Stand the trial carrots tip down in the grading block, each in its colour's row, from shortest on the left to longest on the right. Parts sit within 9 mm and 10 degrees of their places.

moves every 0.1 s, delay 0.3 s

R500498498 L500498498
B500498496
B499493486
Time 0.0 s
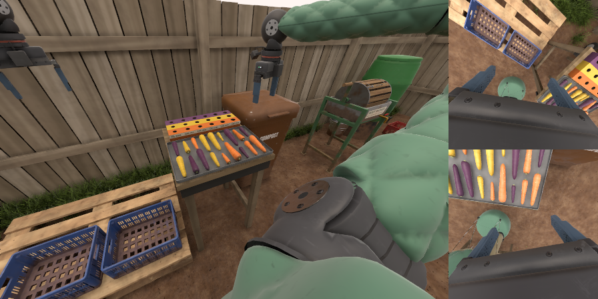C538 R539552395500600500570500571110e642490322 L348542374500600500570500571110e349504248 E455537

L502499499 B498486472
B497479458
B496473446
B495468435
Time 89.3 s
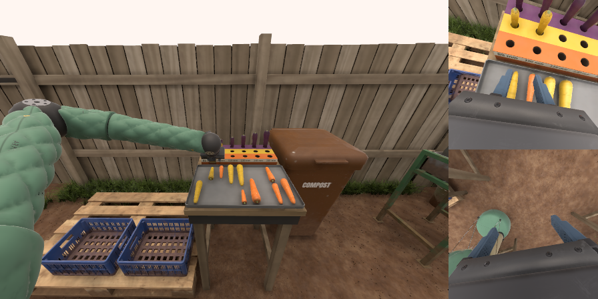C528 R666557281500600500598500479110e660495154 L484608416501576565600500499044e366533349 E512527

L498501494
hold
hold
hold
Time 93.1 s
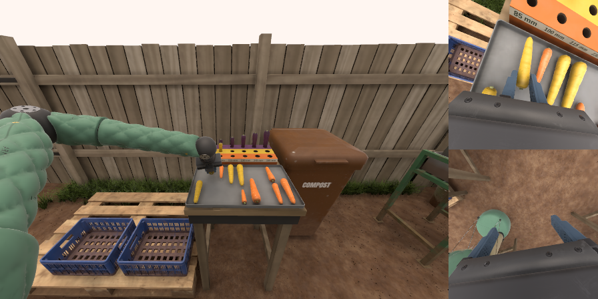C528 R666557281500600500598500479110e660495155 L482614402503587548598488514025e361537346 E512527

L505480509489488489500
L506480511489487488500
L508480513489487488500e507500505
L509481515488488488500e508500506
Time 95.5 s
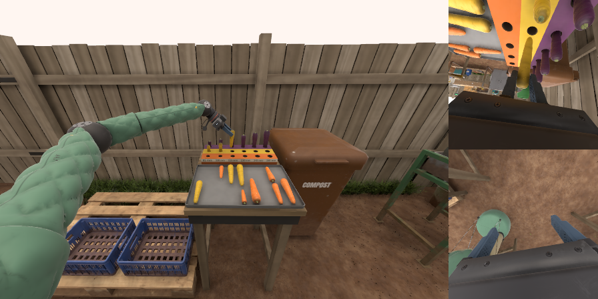C529 R666557281500600500598500479110e659495154 L511585453574568498506496600025e383552361 E512527

hold
hold
L499507498501499500500e504502502
Re505501507 L499517498
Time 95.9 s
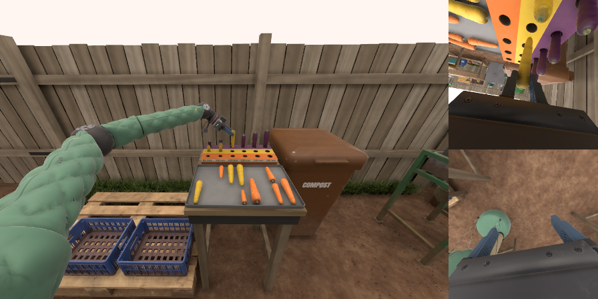C529 R666557281500600500598500479110e659495154 L512586455577564499501501600025e384556362 E512527

L499526499
L499527500
L498528499
L499520499
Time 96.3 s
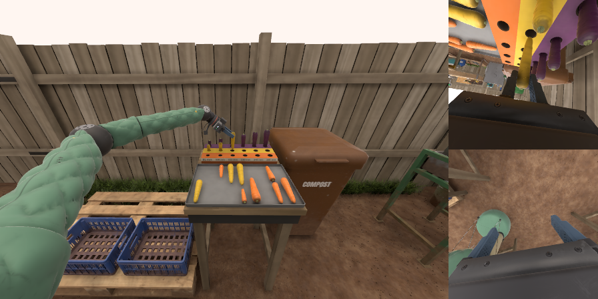C529 R666556281500600500598500479110e659495154 L512590455577564500500500600025e383556361 E512527

L499511499
L499506498500500500515
hold
hold
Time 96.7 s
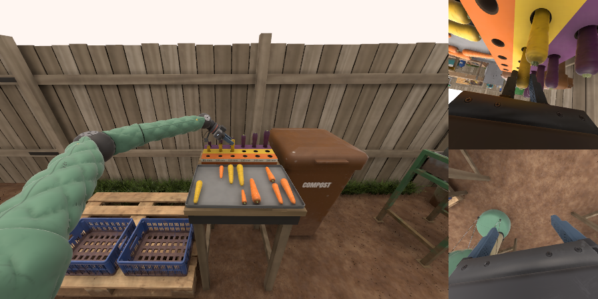C529 R666557281500600500598500479110e660495154 L512601455577564500500500600025e383561361 E512527

hold
hold
hold
L492491497501503500500
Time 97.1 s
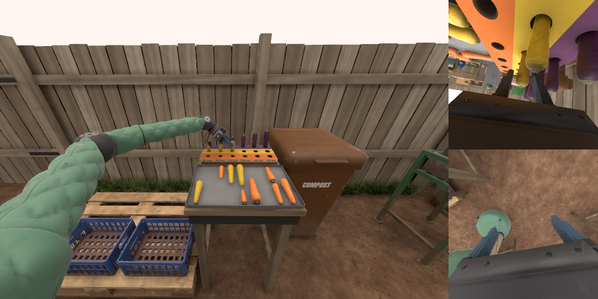C529 R666557281500600500598500479110e660495154 L512602455577564500500500600040e383562362 E512527

L485484494501507501500
L482483491502512501500
L485489487502517502500
L486495483502520502500
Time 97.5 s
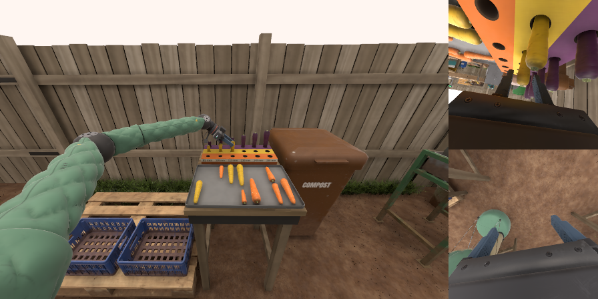C529 R666557281500600500598500479110e659495154 L510601454577564498503499600040e383562361 E512527

L486496480502521503500
L484498477503520503500
L482498473503520502500
L479501468502520502500
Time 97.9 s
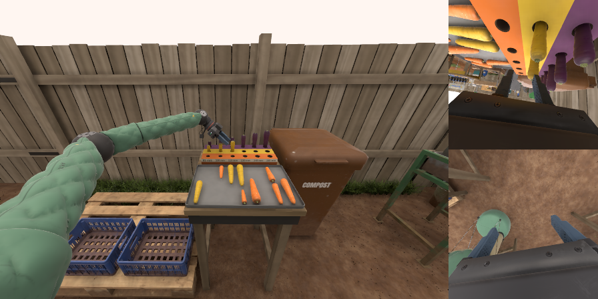C529 R666557281500600500598500479110e660495154 L504597449573566482527497596040e382562361 E512527

L479502466502521503500e496500498
L479504463503521503500e494499497
L478505461503521503500e491499495
L477508458502520503500e488503494
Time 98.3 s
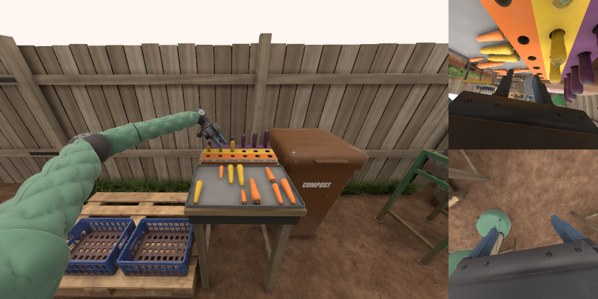C529 R666557281500600500598500479110e660495154 L497598438563570466552495585040e380562360 E512527

L477509455502521503500e487503493
L476510455502520503500e486502492
L476511454502521503500e486502492
L476511454502521503500e486502492
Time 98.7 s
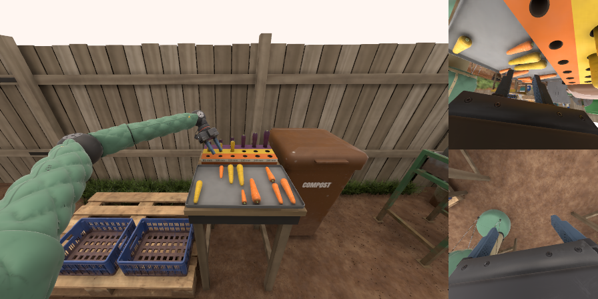C529 R666557281500600500598500479110e660495154 L488600422548574452575494566040e374561357 E512527

L477511455502521503500e488503493
L477511457502521503500e489502493
L479511461502520502500e491502494
L481510465503520502500
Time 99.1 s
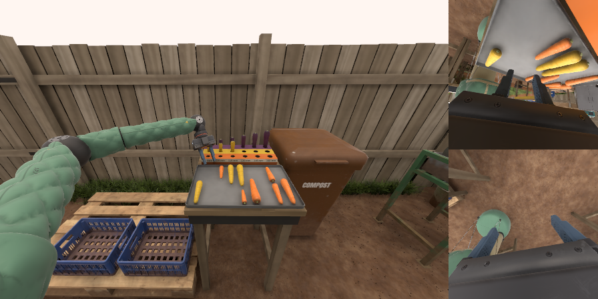C529 R666557281500600500598500479110e660495154 L479605403530577444591496542040e367562353 E512527

L484508471503520503500
L488505479502517503500
L492503485501512502500
L495501493500506501500
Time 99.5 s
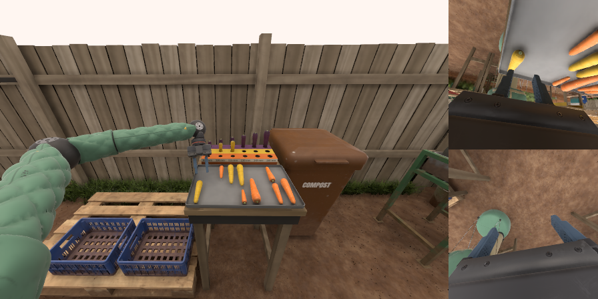C528 R666557281500600500598500479110e660495154 L471610387508580441599498511040e361562349 E512527

L497500497
hold
hold
L500510500501501500500
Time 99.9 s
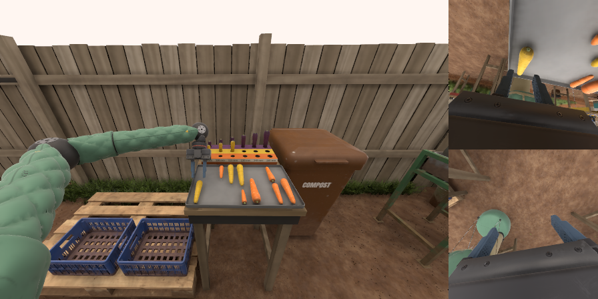C529 R666557281500600500598500479110e660495154 L468611384500581441600500500040e361562349 E512527

L500521500
L499526500e506510504
L499523500e503507502
L499517499
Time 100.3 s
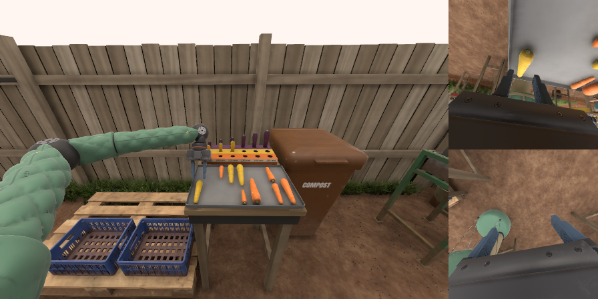C528 R666557281500600500598500479110e660495154 L469614384499581441600500499040e361563349 E512527

L499511499
L499505499
hold
hold
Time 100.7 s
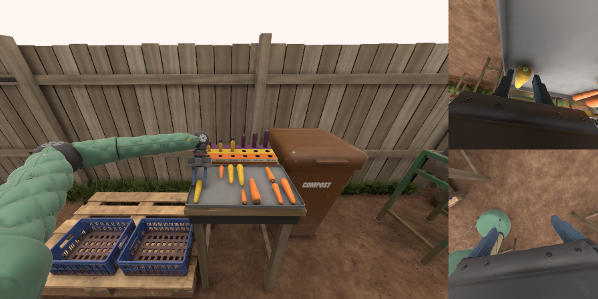C529 R666557281500600500598500479110e660495154 L468623384499581441600500499040e362566349 E512527

L499499499500500500495
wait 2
L499499500500500499495
hold
L499499499500500500495
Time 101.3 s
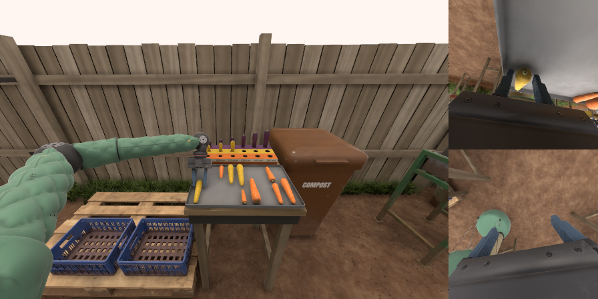C529 R666557281500600500598500479110e660495154 L468624384499581441600500499035e362566349 E512527

hold
L499498499500500500495
hold
hold
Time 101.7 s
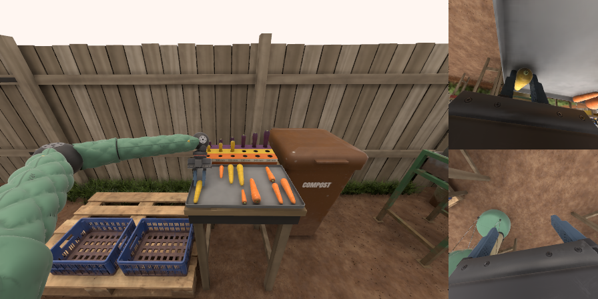C529 R666557281500600500598500479110e660495154 L468624384500581441600500499028e362567349 E512527

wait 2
L502490503504500500500
L505482507509500500500
L510476514515500500500
L514476519518500500500
L520475524520500499500e514481509
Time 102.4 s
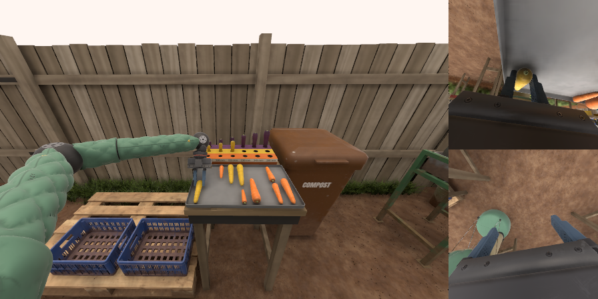C529 R666557281500600500598500479110e660495154 L469623384499582443600500499028e362566349 E512527

L523476528519500499500
L526476532519500500500
L528475535519500500500
L532475537520500500500
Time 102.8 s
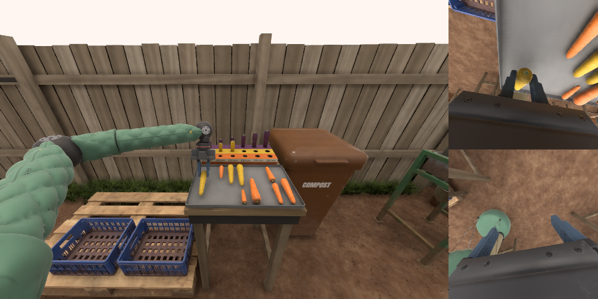C528 R666557281500600500598500479110e660495154 L475613392500593463600500499028e364559351 E512527

L533475539520500499500
L535476540520500499500e533485516
L534477540519500499500e534484515
L535477541520500500500e536486515
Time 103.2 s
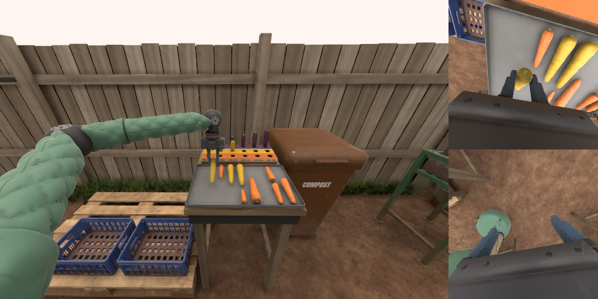C529 R666557281500600500598500479110e660495154 L486604406499599489600501499028e373552356 E512527

L535480540520500500500e537488514
L536480541520500499500
L533481540520500499500
L531482537520500500500
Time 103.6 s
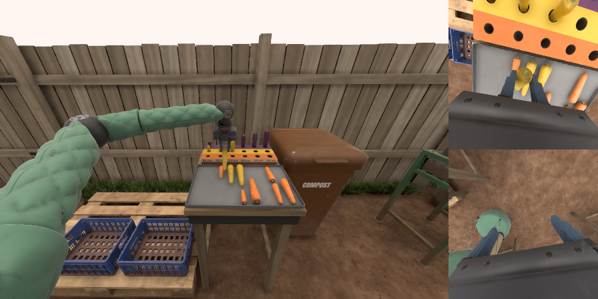C529 R665557281500600500598500479110e660495154 L501595423500599516600500499028e385546362 E512527

L530483535520500500500
L527486532520500499500
L525489530520500499500
L520492526520500500500
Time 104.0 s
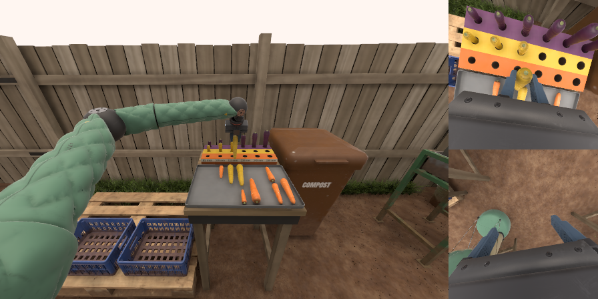C529 R665557281500600500598500479110e659495154 L517587441500589545600501499028e401541367 E512527

L516494521519500500500
L510498515516500500500
L506501509512500499500
L502501504507500500500
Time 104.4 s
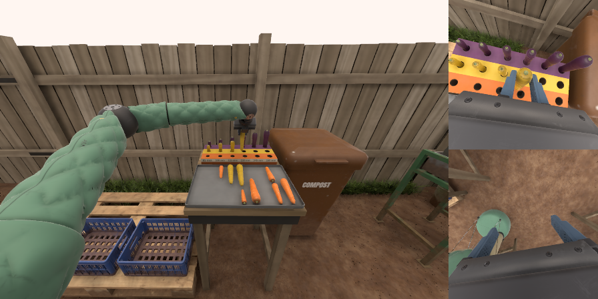C529 R665557281500600500598500479110e659495154 L525583451500576565600500499028e408540368 E512527

hold
L499498499
hold
L498500499
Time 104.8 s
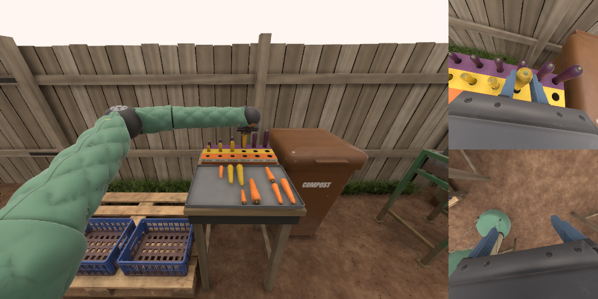C529 R665557281500600500598500479110e659495154 L529584456500564577600500499028e410541369 E512527

L498508499500500499500
L498517499
L498526499
L498527499
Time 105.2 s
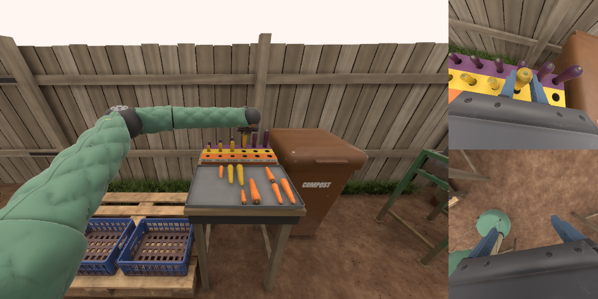C529 R665557281500600500598500479110e659495154 L529584456500563577600501499028e410541369 E512527

L498527499
L499519499
L499512499
L499506499500500500515
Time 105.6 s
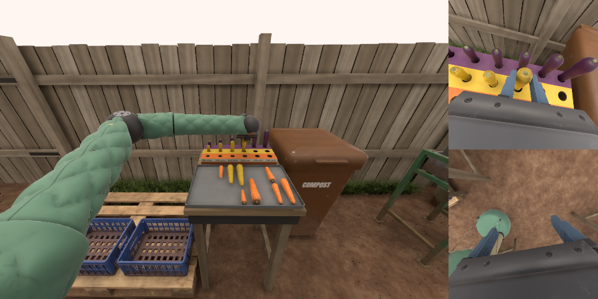C529 R665557281500600500598500479110e659495154 L529595456501563577600500499028e410546370 E512527

hold
hold
L499498499
hold
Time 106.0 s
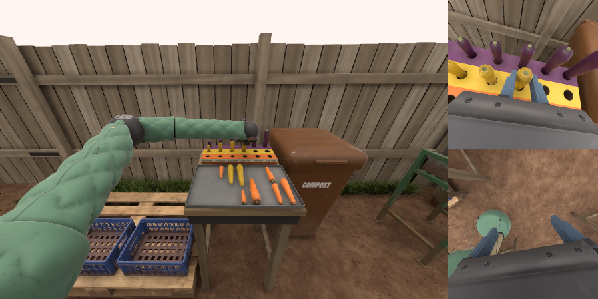C529 R665557281500600500598500479110e659495154 L529600456501563577600500499028e410549370 E512527

hold
L499496496495500499500
L498494492490500500500
L497494489486500500500
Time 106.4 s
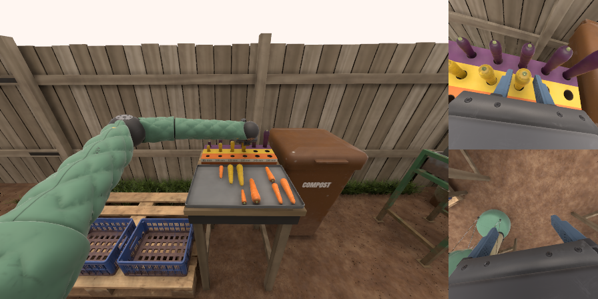C529 R665557281500600500598500479110e659495154 L529600456501563577600500499043e410549370 E512527

L496497487483500500500
L495499486481500500500
L493499484480500500500
L491501482480500500500
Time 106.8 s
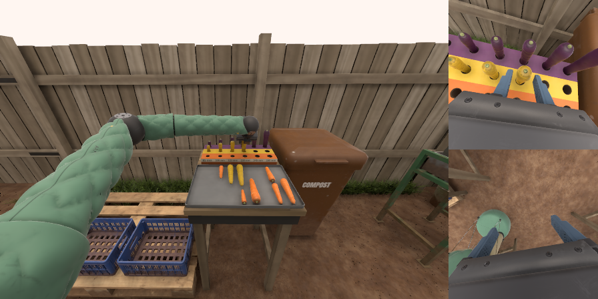C529 R665557281500600500598500479110e659495154 L528599453501574567600500499043e410547370 E512527

L488503480481500500500
L486506477481500500500
L485507475480500500497
L483508474480500500500
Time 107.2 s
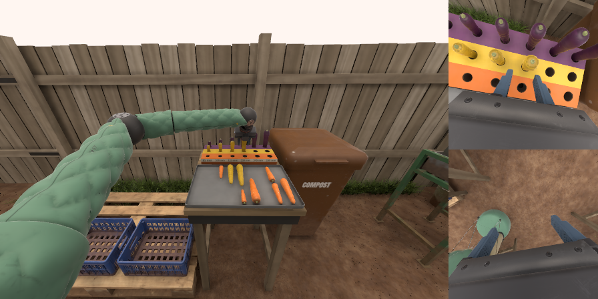C529 R665557281500600500598500479110e659495154 L525600445501591541600500500043e409548370 E512527

L481510473480500500500
L480512472481500500500e493510499
L480513472481500500500
L480511473481500500500
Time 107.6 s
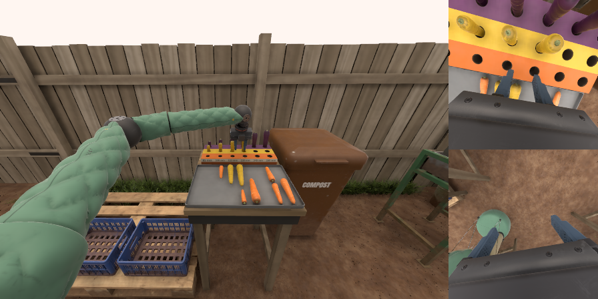C529 R665557281500600500598500479110e659495154 L520603437501598518600499499040e407550369 E512527

L480511474480500500500
L482510476480500500500
L485509478481500501500
L489505484485500501500
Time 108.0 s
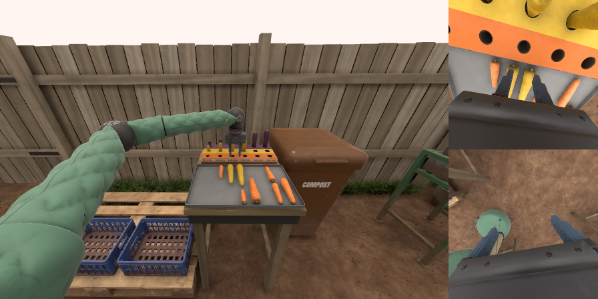C529 R665557281500600500598500479110e659495154 L512608426501600492600499500040e401554368 E512527

L492503489488500500500
L495500494493500500500
hold
hold
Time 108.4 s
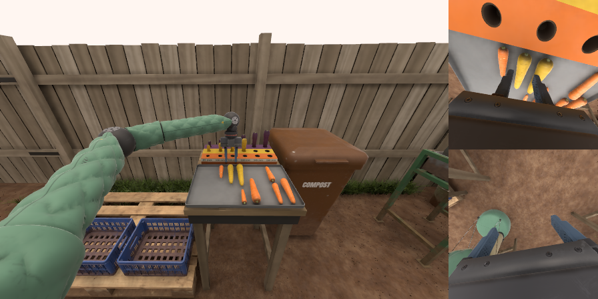C529 R665557281500600500598500479110e659495154 L506611418500594466600500500040e399560368 E512527

hold
L499510500
L500521500501501500500
L500527500
L499523500
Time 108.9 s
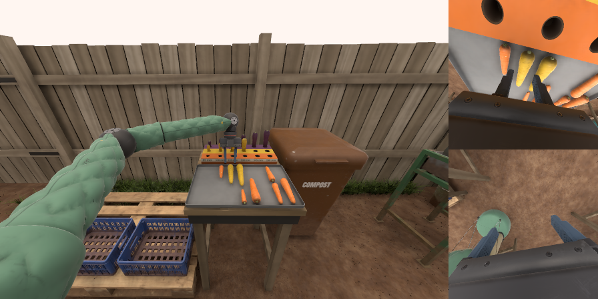C529 R665557281500600500598500479110e659495154 L506612417500593464600500500040e400561368 E512527

L498517500
L499511499
hold
hold
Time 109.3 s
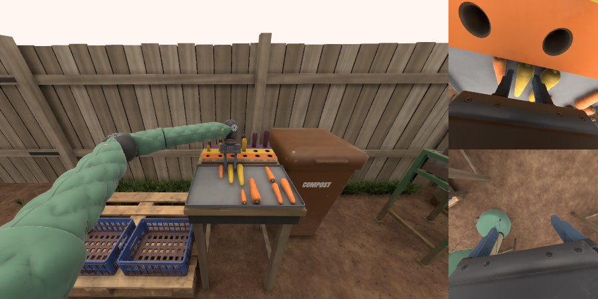C529 R665557281500600500598500479110e659495154 L506622417499594465600500499040e400565368 E512527

hold
L499499499500500500495
hold
hold
L499498500500500499495
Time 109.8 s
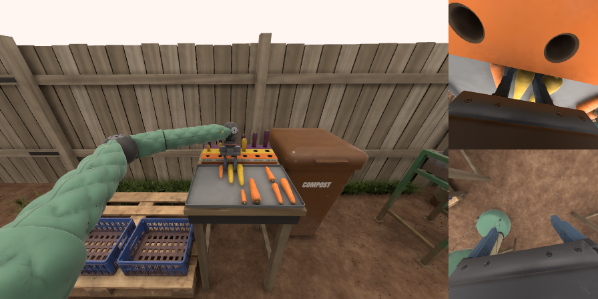C529 R665557281500600500598500479110e659495154 L506624417499594465600500499040e400567368 E512527

hold
L499498499500500500495
hold
L499498499500500500495
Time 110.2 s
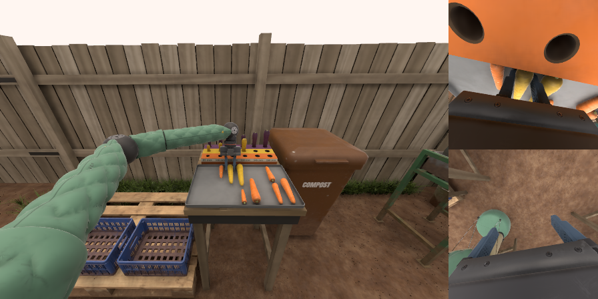C529 R665557281500600500598500479110e659495154 L506624417500594465600500499032e400567368 E512527

hold
hold
L501486502503500500500e506492502
L504473505507500500500e505482502
L510463510512500500500
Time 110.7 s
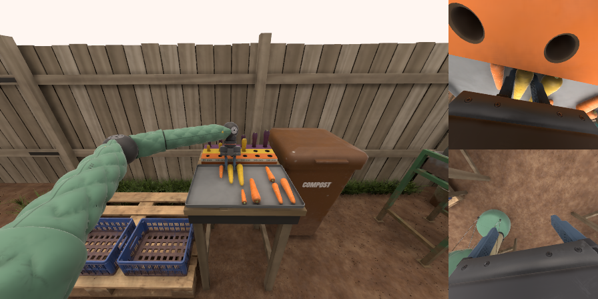C529 R665557281500600500598500479110e659495154 L506624417500594465600500499031e400567368 E512527

L515464514516500500500
L521464519519500499500
L524467522520500499500
L526470525520500500500
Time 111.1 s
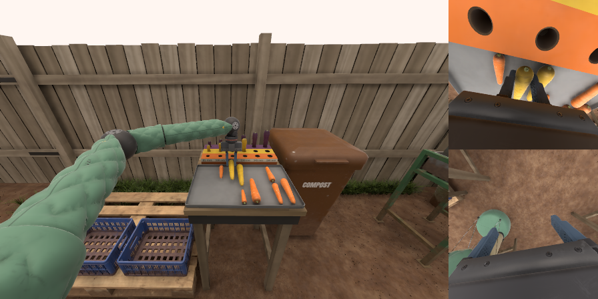C529 R665557281500600500598500479110e659495154 L508616419500596473600500499031e400560368 E512527

L528471526520500500500
L529474526520500500500
L528476525520500499500
L528477525520500499500
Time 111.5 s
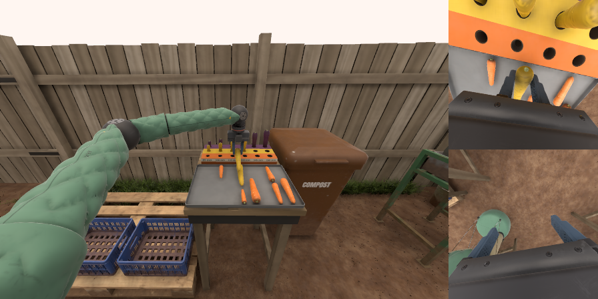C529 R665557281500600500598500479110e659495154 L518603429500600500600500499031e406551369 E512527

L526479524520500499500
L524481523520500500500
L523483522520500500500
L520486520520500500500
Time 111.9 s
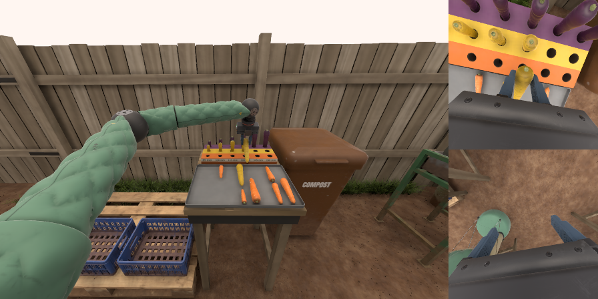C529 R665557281500600500598500479110e659495154 L530593439500596527600500499031e415544370 E512527

L518487517520500500500
L514488514520500499500
L512489512520500499500
L509490511520500500500
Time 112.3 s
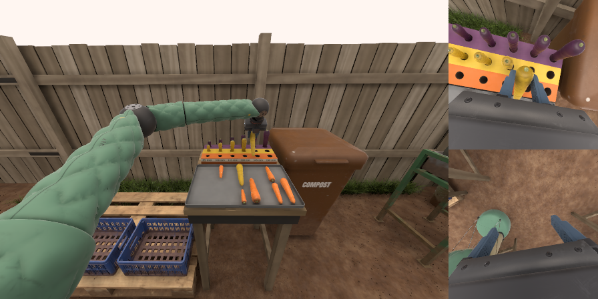C529 R665557281500600500598500479110e659494154 L540587449500585553600500499031e423540371 E512527

L507491508520500500500
L505492506520500500500
L502493504519500500500
L500494503516500500500
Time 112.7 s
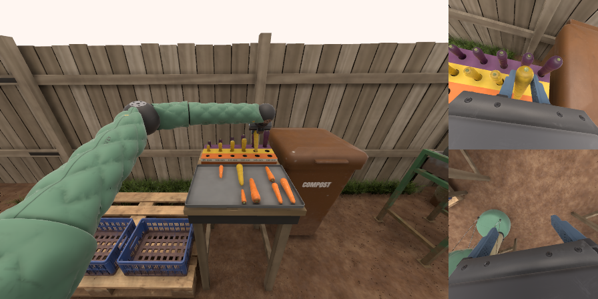C529 R665557281500600500598500479110e659494154 L545583455500567574600500499031e426537371 E512527

L499495501512500499500
L499497500
L499498499502500500500
hold
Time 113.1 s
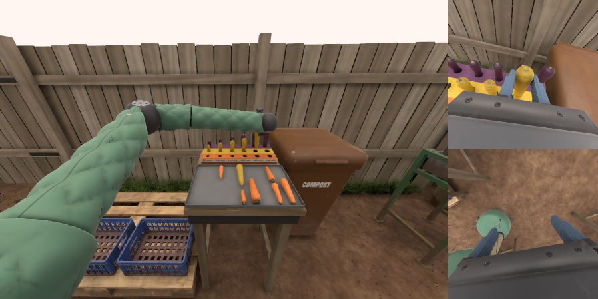C529 R665557281500600500598500479110e659494154 L547581457500544590600501500031e427537371 E512527

hold
L499507499
L498517499
L498526499
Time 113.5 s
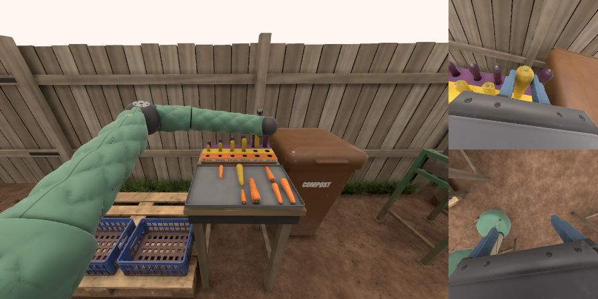C529 R665557281500600500598500479110e659494154 L547580457500541591600500499031e427538371 E512527

L498527499501500499500
L499525499
L499519499
L499511499
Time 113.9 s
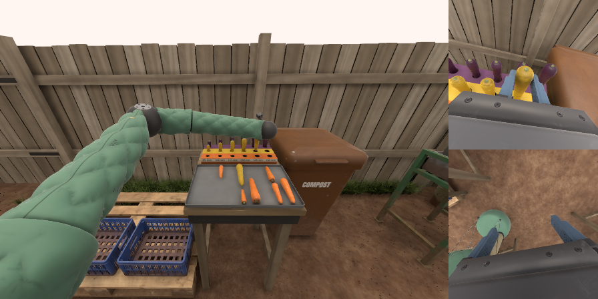C529 R665557281500600500598500479110e659494154 L547587457500541591600501499031e427541372 E512527

L499505499500500500515
L499501499
hold
hold
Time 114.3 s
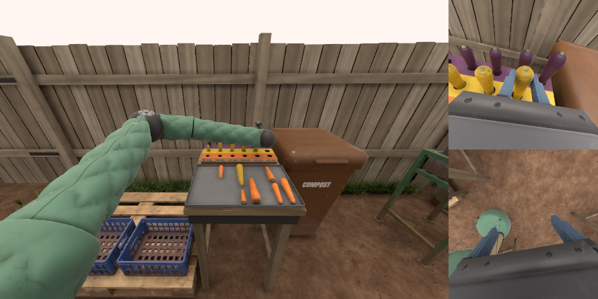C529 R665557281500600500598500479110e659494154 L547596457501541591600500500031e428546372 E512527

hold
hold
L499493493495500500500
L498488487491500500500
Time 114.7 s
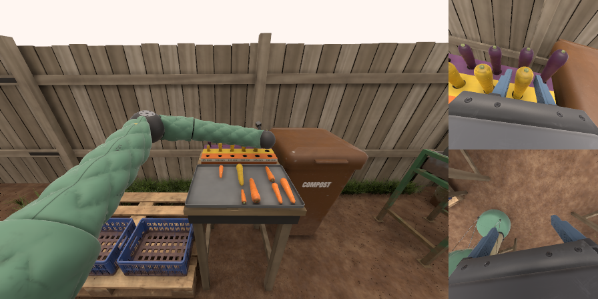C529 R665557281500600500598500479110e659494154 L547596457500541591600500500046e428546372 E512527

L497485483486500500500
L494489482483500500500
L492492482481500500500
L490495483480500500500
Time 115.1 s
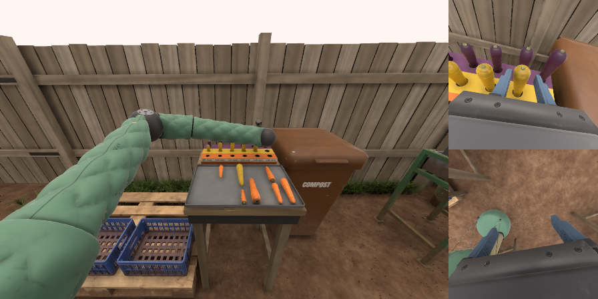C529 R665557281500600500598500479110e659494154 L547594455500546589600500500046e427544372 E512527

L488497483480500500500
L484498482480500500500
L480500482481500500500
L476503481481500500500
